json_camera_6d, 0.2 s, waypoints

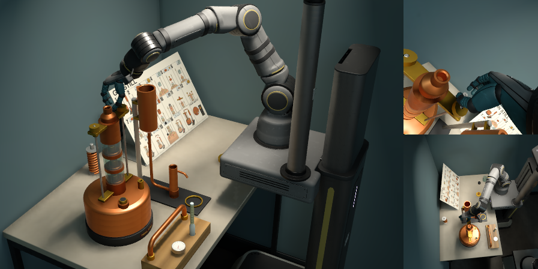R -245 -87 1498, -1 86 51, -88 -25 41, 23, tips 31 31 100, 18 67 106, 3 67 106. Base. Camera 1841, 0 -85 -53
{"arm": {"position": [-0.245, -0.087, 1.498], "rotation": [-0.484, 0.447, -0.752, -0.875, -0.253, 0.413], "gripper": 0.023, "thumb": [0.031, 0.031, 0.100], "index": [0.018, 0.067, 0.106], "middle": [0.003, 0.067, 0.106]}, "base": [0.000, 0.000, 0.000]}

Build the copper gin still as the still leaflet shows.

{"arm": {"position": [-0.239, -0.082, 1.492], "rotation": [-0.470, 0.457, -0.755, -0.883, -0.244, 0.402], "gripper": 0.044, "thumb": [0.006, 0.009, 0.104], "index": [0.018, 0.067, 0.106], "middle": [0.003, 0.067, 0.106]}, "base": [0.000, 0.000, 0.000]}
